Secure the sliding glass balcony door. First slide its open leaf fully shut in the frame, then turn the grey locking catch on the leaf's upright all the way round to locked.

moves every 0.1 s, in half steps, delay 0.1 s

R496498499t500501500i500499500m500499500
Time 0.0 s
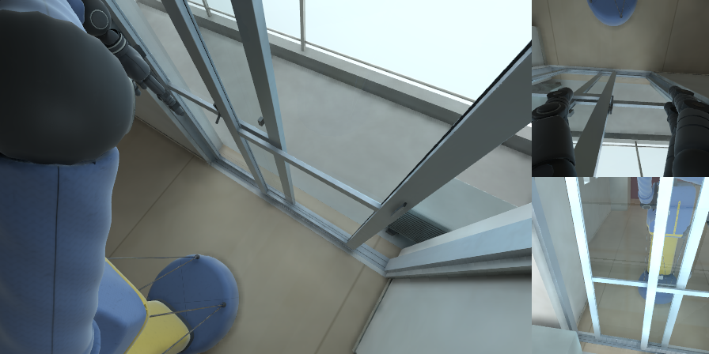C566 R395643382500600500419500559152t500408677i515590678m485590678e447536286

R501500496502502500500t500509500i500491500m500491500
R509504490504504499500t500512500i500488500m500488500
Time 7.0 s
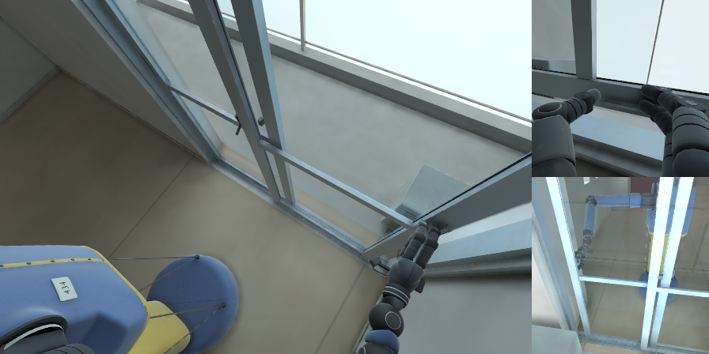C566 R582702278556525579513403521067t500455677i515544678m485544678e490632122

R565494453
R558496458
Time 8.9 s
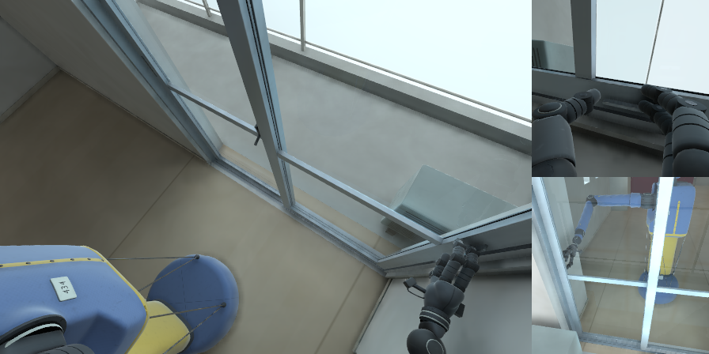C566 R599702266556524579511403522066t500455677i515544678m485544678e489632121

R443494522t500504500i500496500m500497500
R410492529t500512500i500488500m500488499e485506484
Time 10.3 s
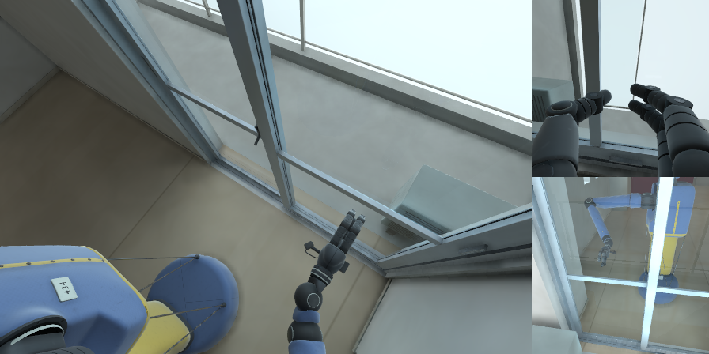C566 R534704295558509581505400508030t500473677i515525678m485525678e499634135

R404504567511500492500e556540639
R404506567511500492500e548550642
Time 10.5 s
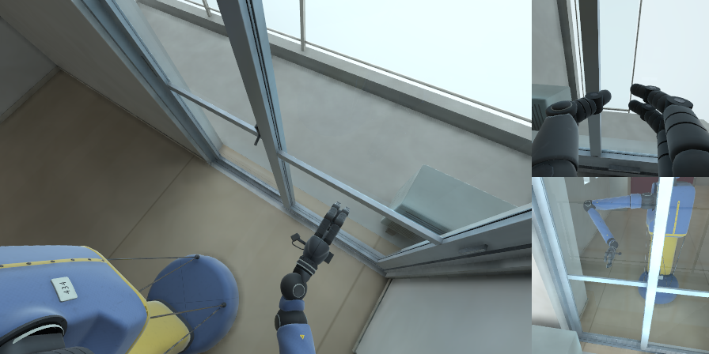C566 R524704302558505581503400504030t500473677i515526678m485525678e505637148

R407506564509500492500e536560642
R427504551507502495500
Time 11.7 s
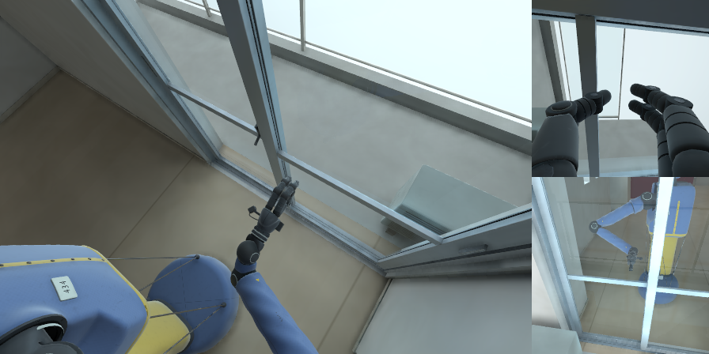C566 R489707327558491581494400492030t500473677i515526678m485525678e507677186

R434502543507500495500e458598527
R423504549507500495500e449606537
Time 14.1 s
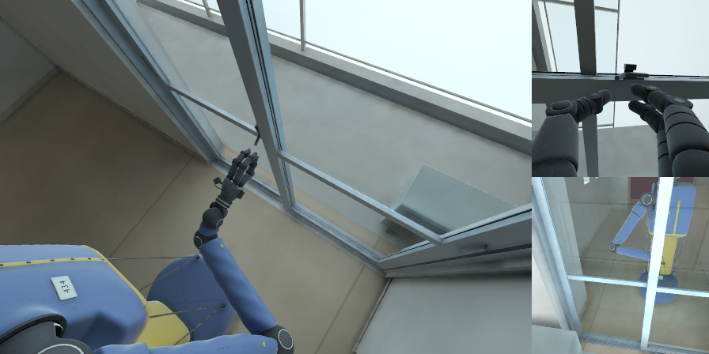C566 R454708359558483580490401487030t500473677i515526678m485525678e468734204

R501496542
R510496533
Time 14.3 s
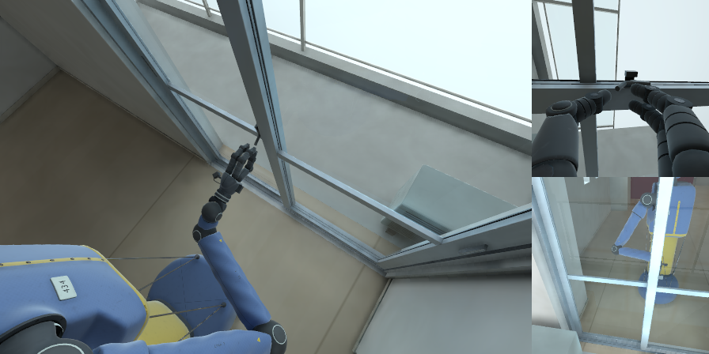C566 R454708364558483580490401487030t500473677i515526678m485525678e463738207

R511496527
R512494520
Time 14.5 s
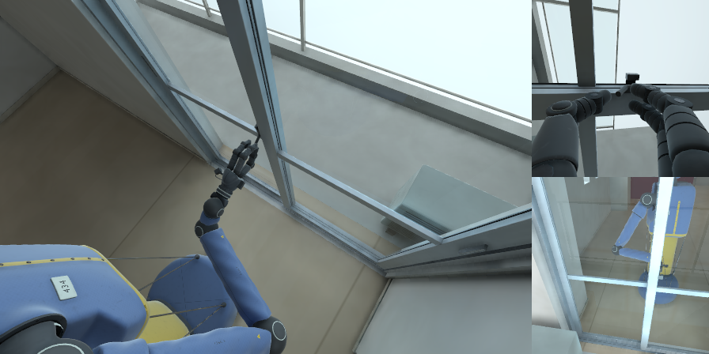C566 R455708367558483580490401487030t500473677i515526678m485525678e463738209

R509488517
R506482511
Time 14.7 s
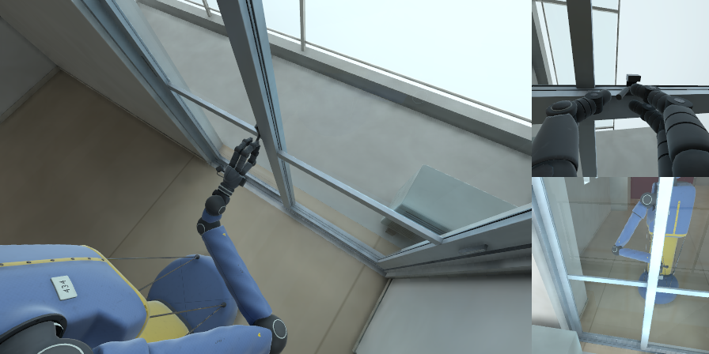C566 R456708370558483580490401486030t500473677i515526678m485525678e463738211

R501480506
R495480497
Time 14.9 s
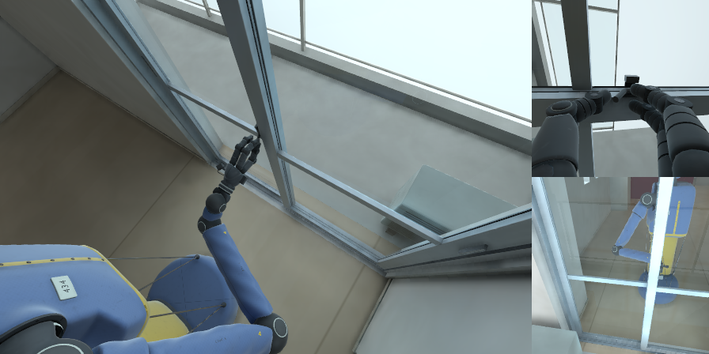C566 R457706371558483580490401486030t500473677i515526678m485525678e464737212

R490480488
R485476480e507496493
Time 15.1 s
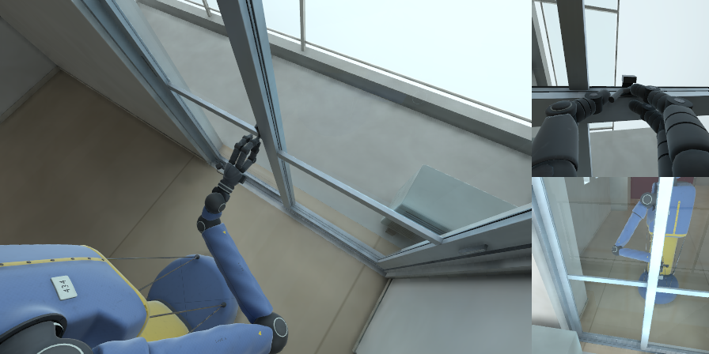C566 R457704370558483580490401487032t500471677i515526678m485525678e464737212

R482470479t500503499
R482464479t500504499
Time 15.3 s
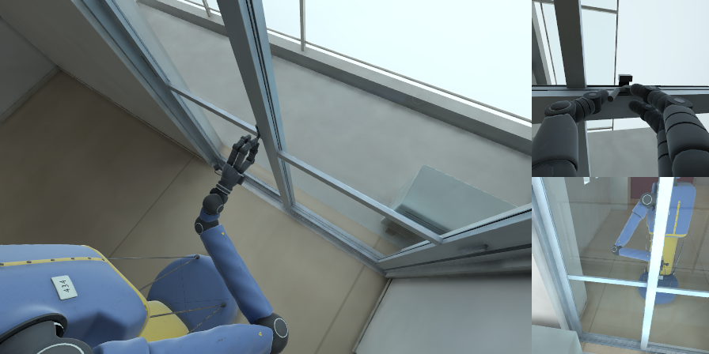C566 R456703369558483580490401487033t500470677i515526678m485525678e464737212

R485460482t500505499
R487454486t500506498
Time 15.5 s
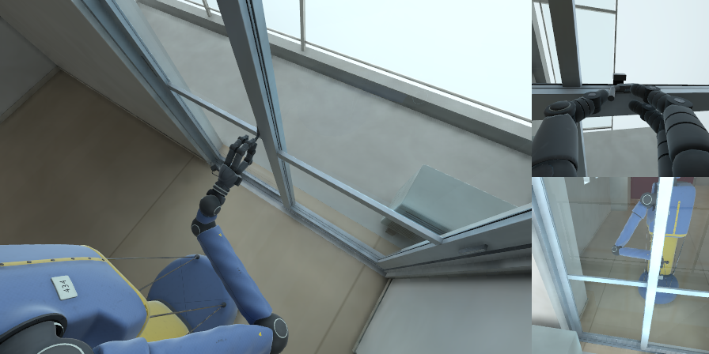C566 R454699366558484580490401487034t500469677i515526678m485525678e464737212

R492452491t500507498e508492509
R495452497e511490514
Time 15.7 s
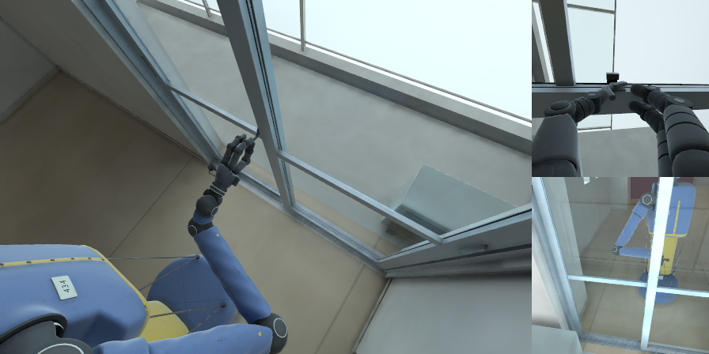C566 R453694365558484580490401487033t500470677i515526678m485525678e464738212

R498454502t500507498e511490516
R503458508t500507498
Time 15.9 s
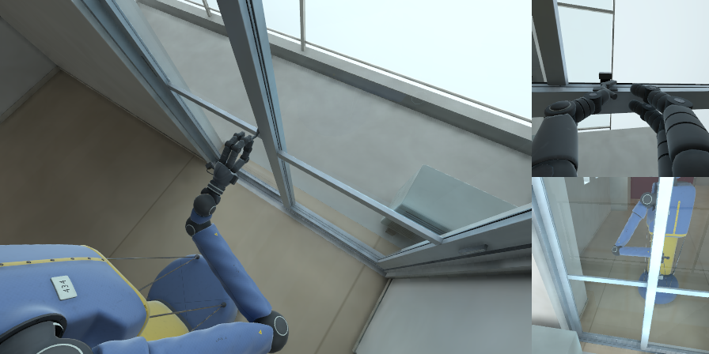C566 R453690365558484580490401487032t500471677i515526678m485525678e464737214

R506464509t500507498
R504472510t500506499
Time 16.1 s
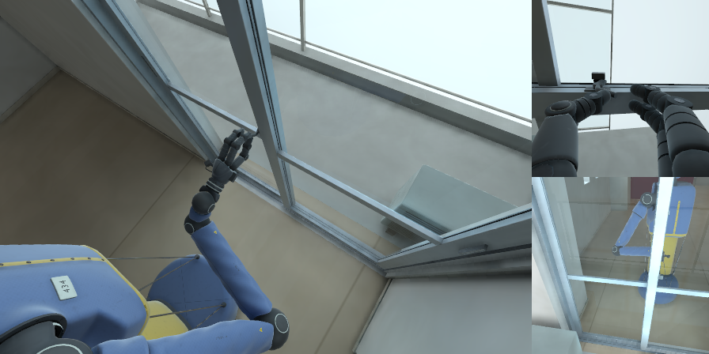C566 R454686366558484580490401487030t500473676i515526678m485525678e465736216

R504478510
R504482510
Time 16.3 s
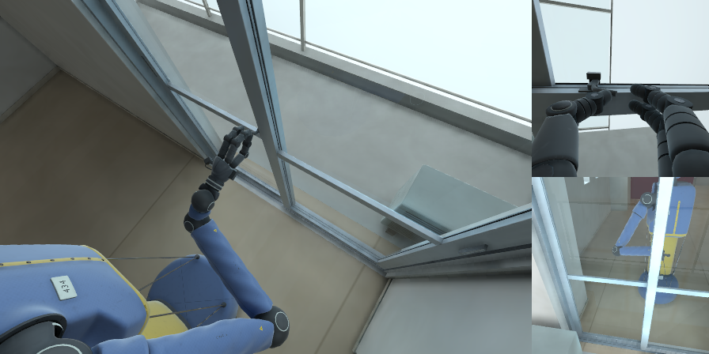C566 R454684366558484580490401487029t500474676i515526678m485525678e465736217

R503486508
R504486510t500503500
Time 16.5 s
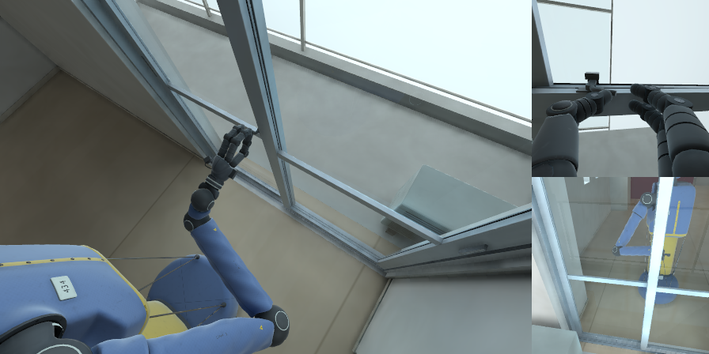C566 R454683367558485580491401488029t500474676i515526678m485525678e465735218

hold
hold
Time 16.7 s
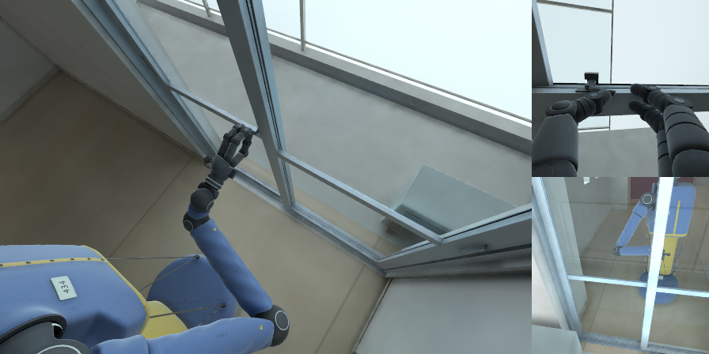C566 R454682367558485580491401488030t500473676i515526678m485525678e465735219

R504490510
R503490508
R498490502
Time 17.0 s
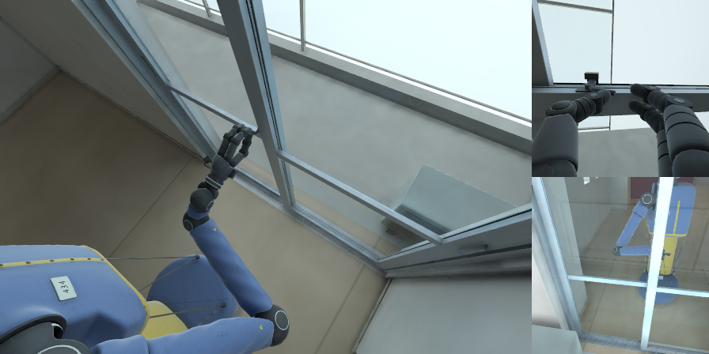C566 R454682367558486580491401489030t500473676i515526678m485525678e465735219

R491492493t500501500i500505500m500505500
R480494475t500490500i500513500m500513500e471526474
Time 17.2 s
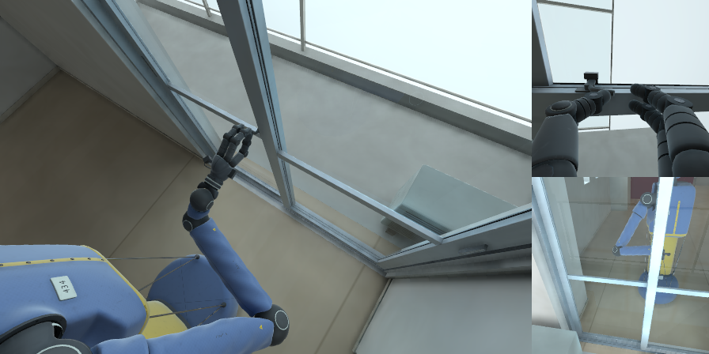C566 R454682366558485580491401488030t500473677i515526678m485526678e465736219

R466498455t500483500i500515500m500515500e453540459
R453498439
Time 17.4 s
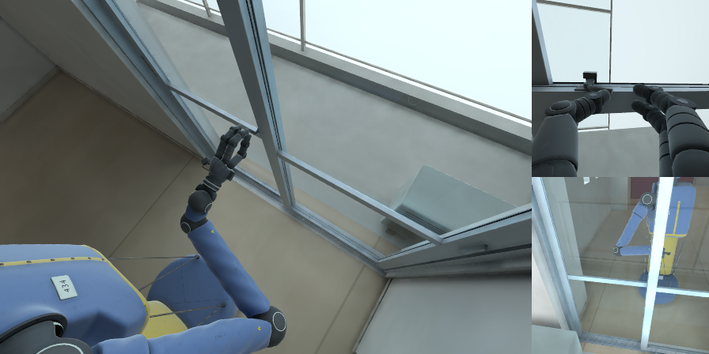C566 R452681363558484580491401487042t500468677i515533678m485533678e463738217

R448498432m500506500
R451500437e436544448
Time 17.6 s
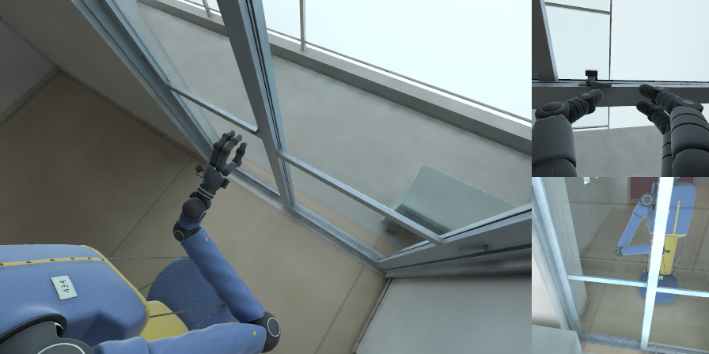C566 R448681358558484580490401487057t500460677i515539678m485539678e457742213

R459500448e433544450
R469498463
